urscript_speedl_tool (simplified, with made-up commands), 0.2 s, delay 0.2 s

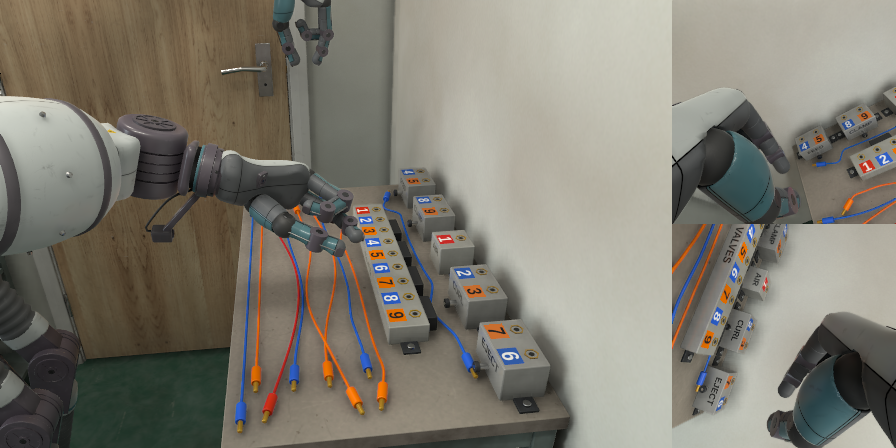R 0 344 604, 76 36 -54, 57 3 82, 8, tips 22 38 153, 23 79 155, 9 55 93. L -61 216 1067, 0 100 0, -98 0 -19, 9, tips 21 -37 153, 23 -79 155, 8 -54 93. Camera 1372, -1 47 88, 100 2 0

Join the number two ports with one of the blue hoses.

right: speedl(in_tool([0.051, -0.037, 0.002, 0.23, 0.35, 0.30]), a=5)
right: rq_move(237)
right: set_thumb([0.000, 0.000, 0.000])
right: set_index([0.000, 0.000, 0.000])
right: set_middle([0.000, 0.000, 0.000])
left: speedl(in_tool([0.000, 0.000, 0.000, 0.00, 0.00, 0.00]), a=5)
left: rq_move(236)
left: set_thumb([0.000, 0.000, 0.000])
left: set_index([0.000, 0.000, 0.000])
left: set_middle([0.000, 0.000, 0.000])
